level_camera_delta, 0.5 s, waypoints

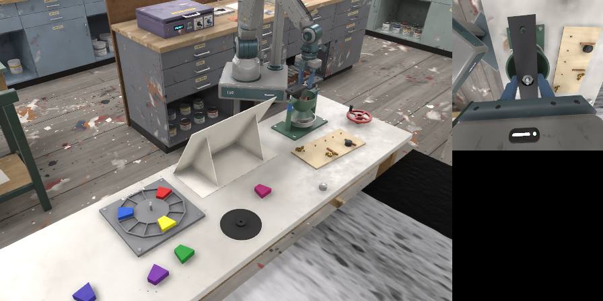R 355 729 1550, 0 100 0, 67 0 -74, 42. Base. Camera 952, 0 58 82, 100 0 0

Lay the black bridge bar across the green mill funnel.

R500514500500500500490 B500500500
